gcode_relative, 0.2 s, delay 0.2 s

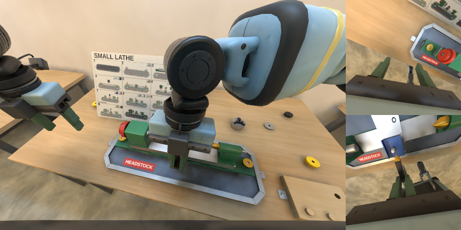R 304 -10 171, -25 6 -97, -22 -97 0, 11. L 397 298 192, 1 0 -100, 1 -100 0, 69. Base. Head 0 46. Camera 198 0 442, 69 0 -72, 0 -100 0

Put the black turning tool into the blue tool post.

T1 G91 G1 X-0.3 Y1.4 Z-3.3 A0.0 B0.0 C0.0 S0.0
